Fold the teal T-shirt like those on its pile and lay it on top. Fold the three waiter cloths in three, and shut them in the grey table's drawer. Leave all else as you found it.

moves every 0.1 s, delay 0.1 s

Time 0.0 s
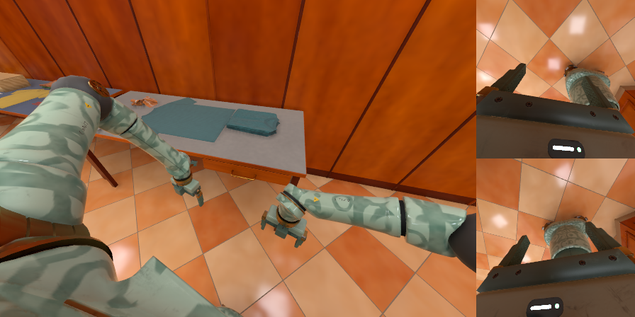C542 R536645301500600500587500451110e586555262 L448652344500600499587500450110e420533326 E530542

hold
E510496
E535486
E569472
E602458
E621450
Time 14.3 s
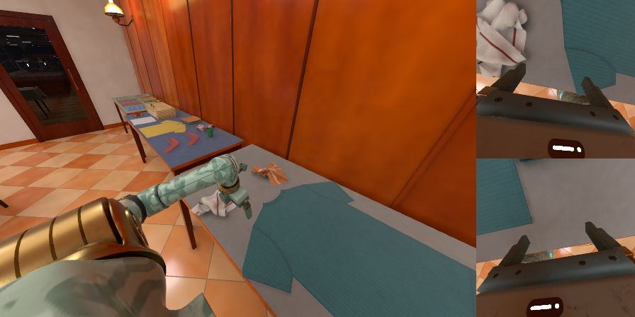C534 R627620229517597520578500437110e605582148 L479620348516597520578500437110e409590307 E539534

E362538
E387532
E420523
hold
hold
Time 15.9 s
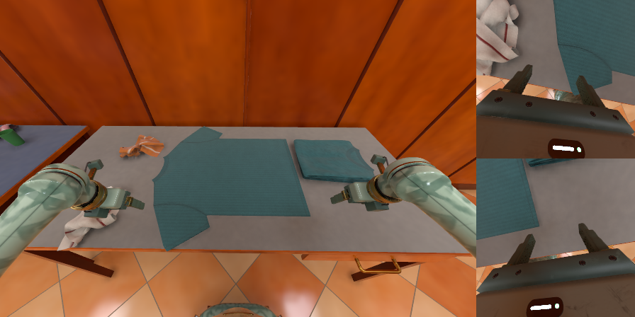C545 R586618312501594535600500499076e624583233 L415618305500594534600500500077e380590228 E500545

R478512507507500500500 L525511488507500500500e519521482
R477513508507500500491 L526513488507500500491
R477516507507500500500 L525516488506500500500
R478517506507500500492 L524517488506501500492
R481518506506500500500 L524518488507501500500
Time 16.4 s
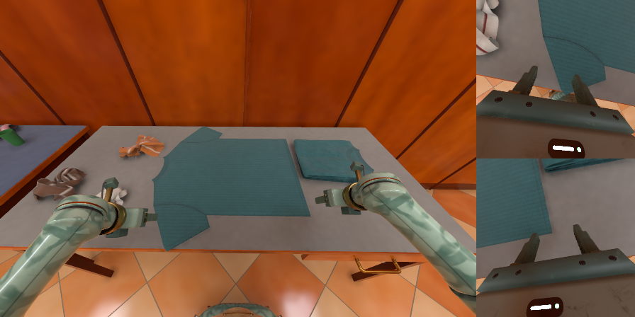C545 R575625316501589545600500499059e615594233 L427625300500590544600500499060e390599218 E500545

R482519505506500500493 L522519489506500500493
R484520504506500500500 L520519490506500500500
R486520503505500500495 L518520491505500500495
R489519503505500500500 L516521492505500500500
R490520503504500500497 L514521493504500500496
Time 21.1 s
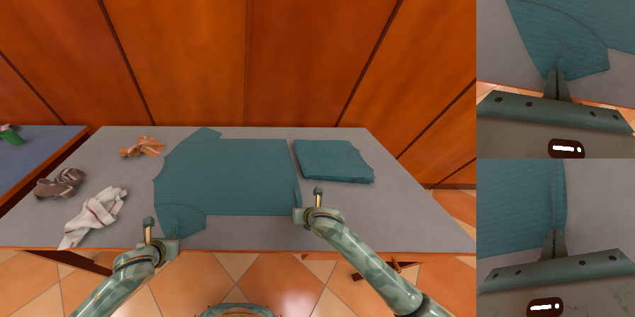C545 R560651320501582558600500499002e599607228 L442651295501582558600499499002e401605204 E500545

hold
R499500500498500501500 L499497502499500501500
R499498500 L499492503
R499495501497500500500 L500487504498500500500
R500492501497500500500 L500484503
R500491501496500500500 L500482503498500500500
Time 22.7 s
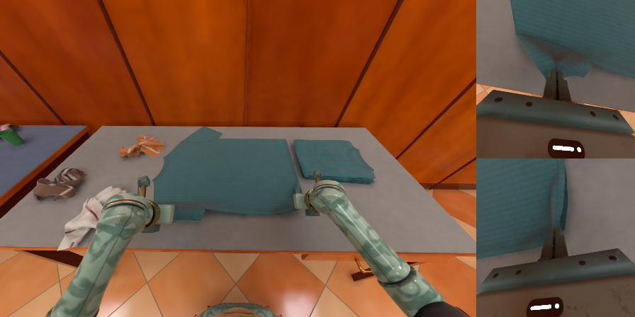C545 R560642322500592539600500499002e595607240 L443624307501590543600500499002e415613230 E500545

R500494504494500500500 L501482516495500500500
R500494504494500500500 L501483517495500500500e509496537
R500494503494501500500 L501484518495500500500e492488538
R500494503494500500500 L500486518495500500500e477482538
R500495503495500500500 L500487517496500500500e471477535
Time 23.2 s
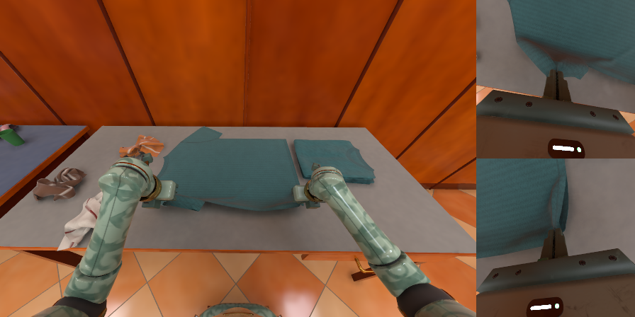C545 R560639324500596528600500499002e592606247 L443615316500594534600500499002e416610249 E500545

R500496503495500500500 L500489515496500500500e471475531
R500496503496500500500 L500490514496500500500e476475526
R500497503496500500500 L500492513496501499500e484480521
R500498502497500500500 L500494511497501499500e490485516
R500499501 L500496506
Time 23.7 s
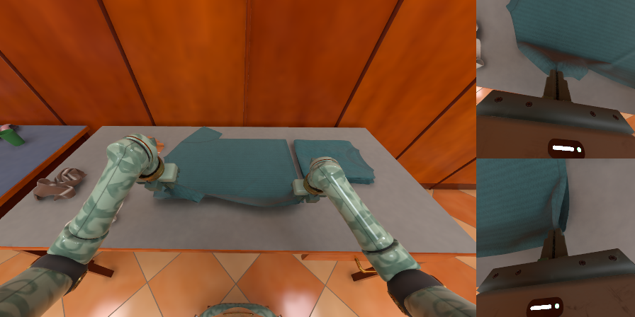C545 R560637326500598521600500499002e591605253 L443611324500596528600500499002e405598262 E500545

hold
hold
hold
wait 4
B501500500
B504500500
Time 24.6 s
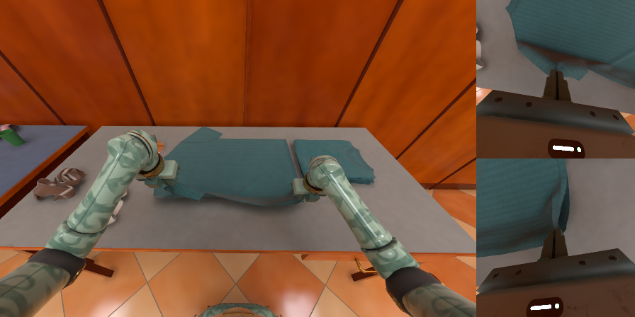C545 R560637326500598521600500499002e591605253 L443611324500596528600500499002e405598263 E500545

B509500500
B514500500
B519500500
B522500500
B525500500
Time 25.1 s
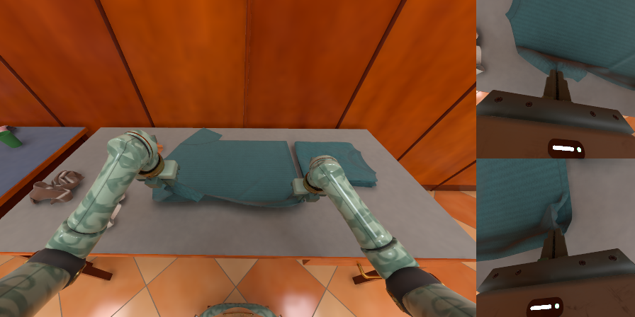C545 R560637326500598521600500499002e591605254 L443611324501596528600500499002e405598264 E500545

B526500500
B528500500
B529500500
B528500500
B527500500
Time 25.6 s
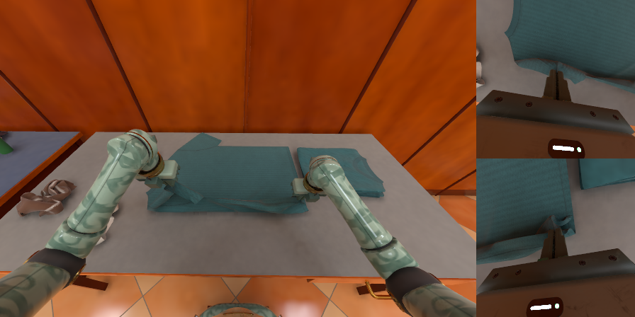C545 R560637326500598521600500499002e591605254 L443611324500596528600500499002e405598264 E500545

B525500500
B522500501
B519500501
B515500500
B511500500
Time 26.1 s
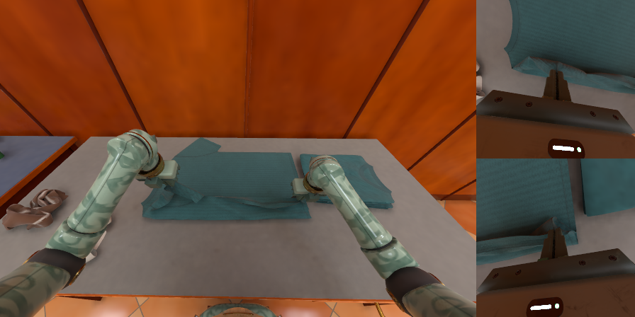C545 R560637326500598521600500499002e591605253 L443611324500596527600500499002e405598263 E500545

R500499499
hold
hold
hold
hold
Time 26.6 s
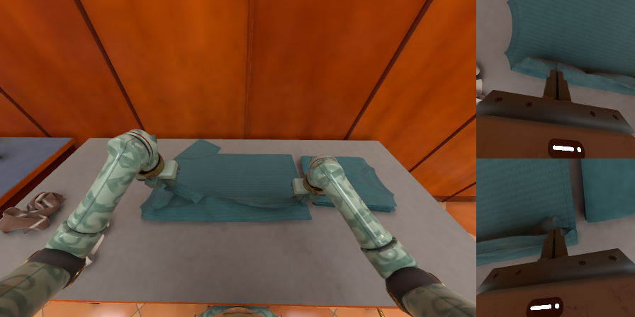C545 R560637326500598521600500499002e591605253 L443611324500596528600500499002e405598263 E500545

hold
hold
hold
hold
hold
hold
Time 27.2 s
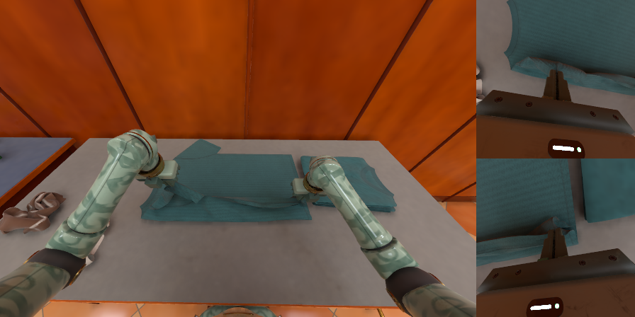C545 R560637326500598521600500499002e591605253 L443611324500596528600500499002e405598262 E500545

hold
R500499500
L500499500
Re501505502 L500498500e493499505
R500499499e502509504 Le488498509
Re502511505 Le486498511
R500498500e502511507 Le485497512
Re503513508 L500498499e484497513
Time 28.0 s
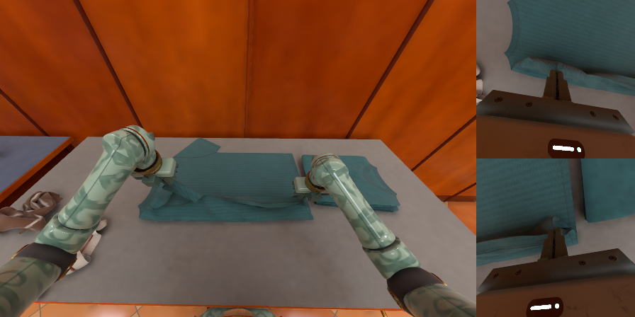C545 R559632324500598521600500499002e591604253 L443606323500596528600500499002e400592265 E500545

Re505514510 Le484497515
Re507514512 Le484496516
Re510513514 Le484496517
Re513511516 Le485496517
Re516508517 Le486496516
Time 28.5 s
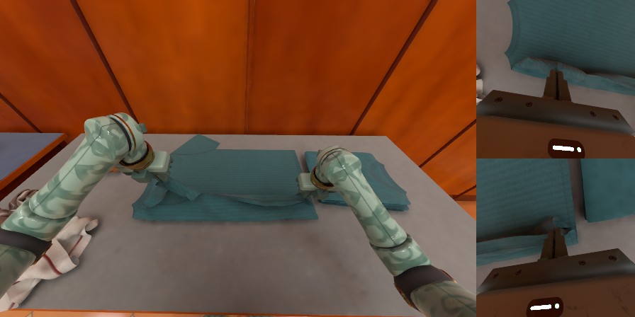C545 R560620319500598521600500499002e596599254 L443594317500596527600500499002e392579268 E500545

Re518505517 Le487496515
Re519502518 Le489496515
R500499499e519501518 Le490497514
Re519500518 Le491497514
Re518499518 Le492498513
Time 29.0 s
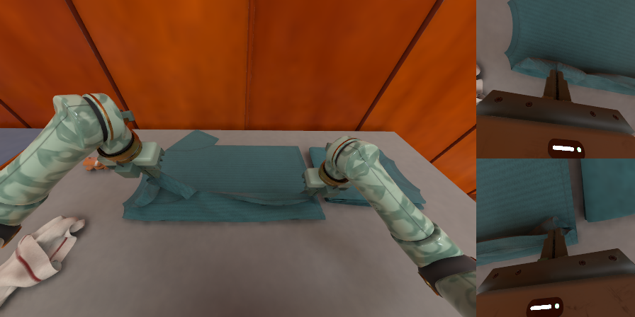C545 R560610315501598521600500499002e605591258 L443584313500596527600500499002e386567271 E500545

Re517499518 Le493499513
R500500500e514499516 Le494499511
Re511499513 L500500500e495499509
Re508499510 Le497499507
R499500499e506500507 Le498501505
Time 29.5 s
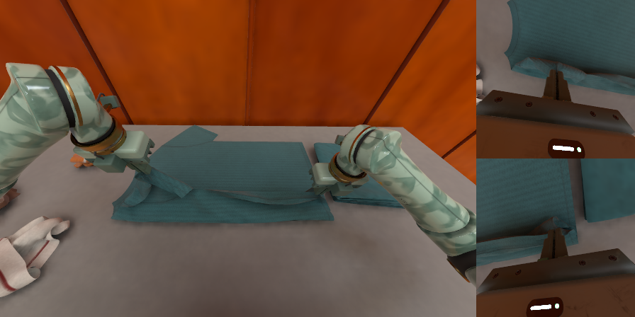C545 R560600310500598521600500499002e612580261 L443574308500596527600500499002e383556272 E500545

Re504500505
R500501499 L500501500
hold
L501500499
R500500500
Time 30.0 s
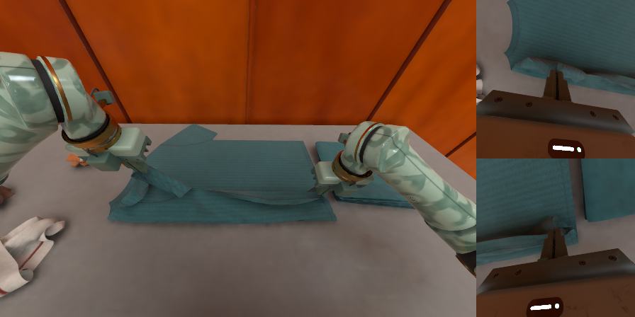C545 R559599309500598521600500499002e613578261 L443572307500596527600500499002e383555272 E500545

hold
L500500500
hold
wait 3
R500500499498500500500 L500501502498500500500
R500500500496500500500e504491506 L500503506496500500500e501497503
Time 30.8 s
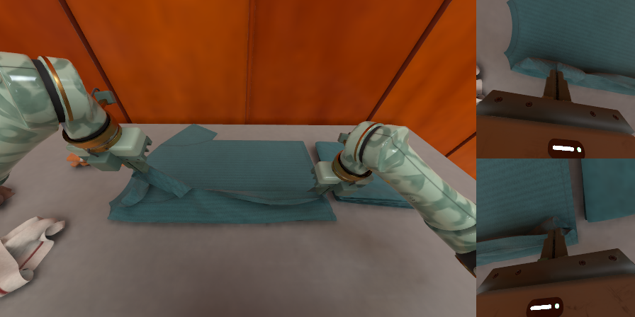C545 R559599309500598520600500499002e613578262 L443573307500597526600500499002e383555272 E500545

R500500500494500500500e504488507 L499504508495500500500e501496504
R501501500493500501500 L499504509494500500500e502496504
R501500500493500501500e502488507 L500504510493501500500e504495505
R501501500492500500500 L500506511493501500500e504494506
R501502501491500500500 L500507513492500500500e505494506
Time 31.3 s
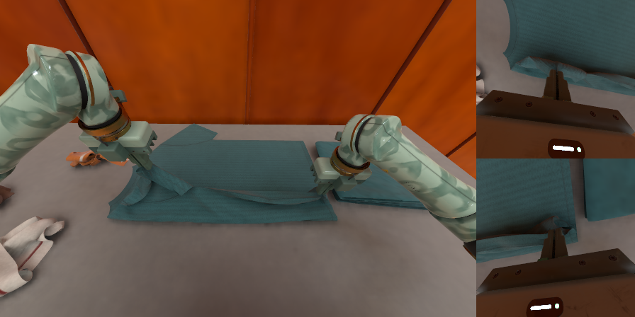C545 R560599309500600508600500499002e614571265 L443575312500599515600500498002e385551274 E500545

R500502501491500500500e500487508 L500508513491500499500e506494507
R501501501491500500500 L500509513491500500500e507494508
R501501501490500500500e501484509 L499510514492500500500e508494508
R501502501490500501500e500484509 L500510515492500500500e509494509
R501502501490500501500 L499511515491500500500e510494509
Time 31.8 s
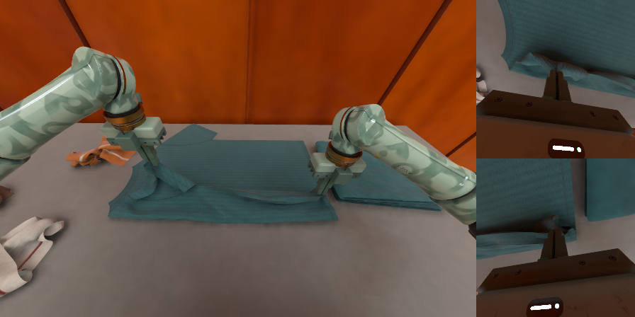C545 R560600309500600490600500499002e614564270 L443580320500600498600500499002e389548278 E500545

R501503501490500500500e498486509 L500514514491500500500e511495510
R501503502490500500500 L500515515491500500500e512495510
R501503502490500500500e496488509 L499516515492500500500e515501511
R501503502490500500500 L499515515492500500500
R501503501491500500500e494490509 L500516513493500500500
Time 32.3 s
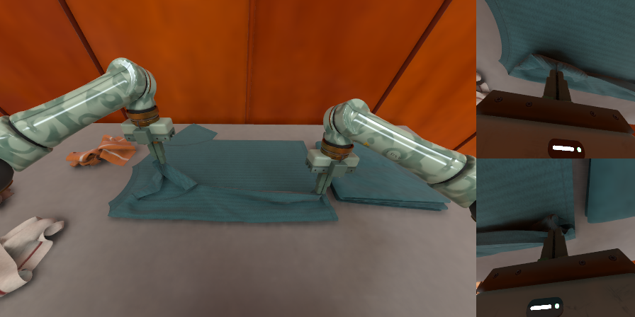C545 R561602311500596472600500499002e612558274 L442588328500598481600499499002e396547284 E500545

R501504502491500500500 L500517512493500500500
R501504502491500500500 L500517511493500500500e516501509
R501504502491500500500e492493509 L499517510494501501500
R501504502492500500500e492492508 L499515509495500501500
R501504502492500501500e492493508 L500515507495500500500
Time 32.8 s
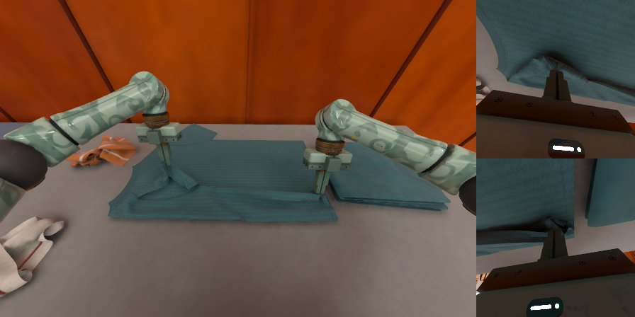C545 R561604312500590457600500499002e607554279 L442597334500595469600500499002e405549289 E500545

R501504502493500500500e491495508 L500514506495500500500
R500505502493500500500e491497508 L500515505495500500500
R500504502494500500500e491496507 L500513504496500500500
R500504501495500500500e492497506 L500512503497500500500
R501503501496500500500 L500509503498500500500
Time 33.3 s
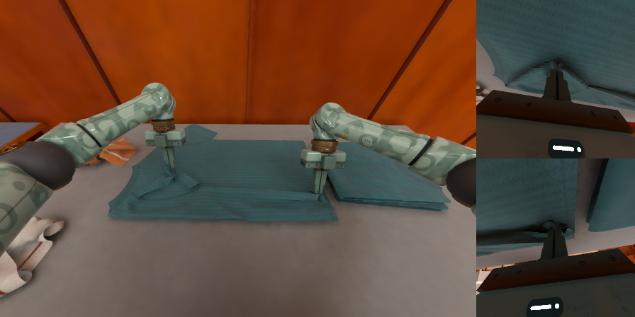C545 R562607313499584446600500499002e603552283 L442605337500592461600499499002e413552292 E500545

R501503500496500500500 L500509502498500500500
R500502500497500500500
hold
L500499499
R500499500
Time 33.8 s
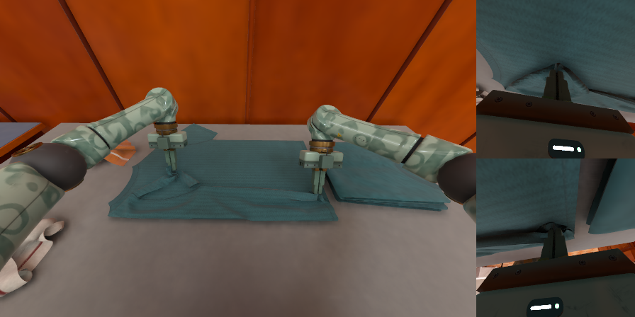C545 R562608313499582443600500499002e601552284 L442606337500592460600499499002e415554292 E500545

hold
R500500500500500500510 L500500499500500500510
R501500499500500500507 L500500499500500500507
R501501499500500500504 L500501500500500500503
R501501499
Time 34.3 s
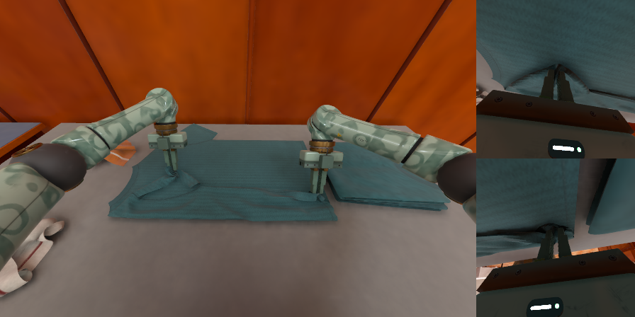C545 R562608313499582443600500499016e601552284 L442607337500592460600499499016e415554292 E500545

R501501499500500500509 L500501500500500500509
R502500499
R502500500500500500512 L500500499500500500513
R503499501501500500500 L500499500
R503499501502500500508 L500498501501500500507
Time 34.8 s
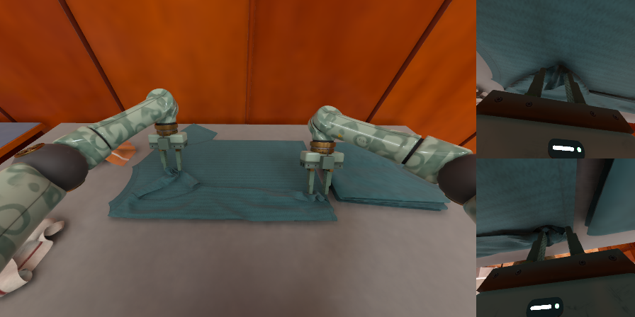C545 R563608314499582443600500499045e601553284 L442607338500592460600499499045e416554292 E500545

R503498502502500500500 L500497503503500500500
R502497503503500500500 L500497504504500500500
R501495505504500500500 L500496504504500500500
R500495506505500500500 L500495504504500500500
R500493506506500500500 L500493505505500500500
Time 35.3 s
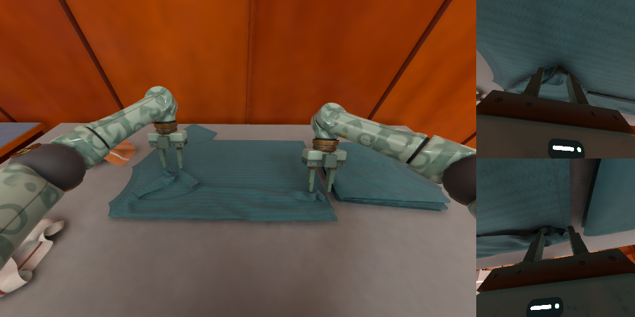C545 R564607316499585448600500499045e603552283 L442606340500594465600500499045e414554292 E500545

R500492507508500500500 L500492506506500500500
R500490508509500500500 L500489506508500500500
R500489508510500500500 L500488507509500500500
R500487509511500500500 L500487507509500500500
R500486511512500500500 L500486508509500500500
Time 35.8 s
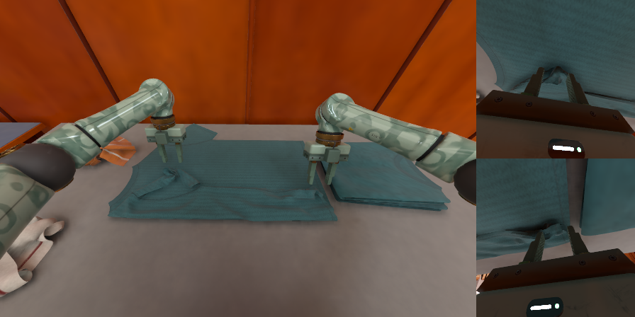C545 R564602320499593463600500499045e606550281 L442601343500598478600500499045e410552291 E500545

R500484512514500500500 L500485508510500500500
R500484511514500500500 L500485508511500500500
R500489507509500500500 L500489505
L500495502503500499500
R500500500 L500500500
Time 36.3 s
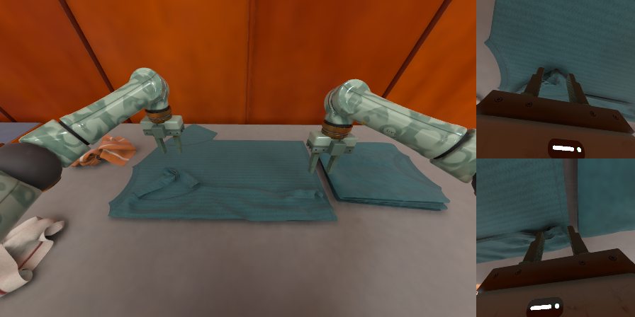C545 R564596325499598480600500499045e609549279 L442595347500600492600500499045e407551290 E500545

L500500499500500500500
L500499499
hold
L500500498500500500494
R498500494501500500500 L499500493501500500500
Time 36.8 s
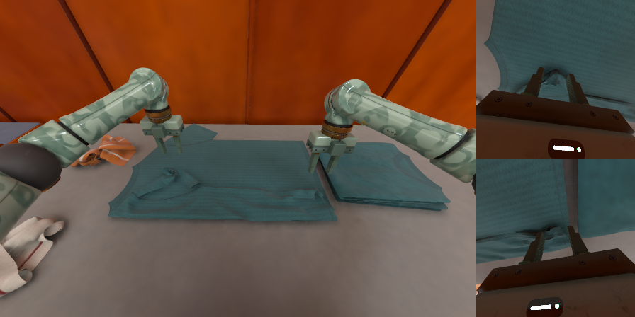C545 R564597325499598479600500499045e609549279 L442595346500600492600500499038e406551289 E500545

R497500487502500500500 L499500487502500500490
R496500482503500499500 L498500481503500500500
R495501481503500500500e510505490 L498501478503500500490
R495503480503500500500e510507489 L498504476503500500500
R495504479504500500500 L498505476503500500493
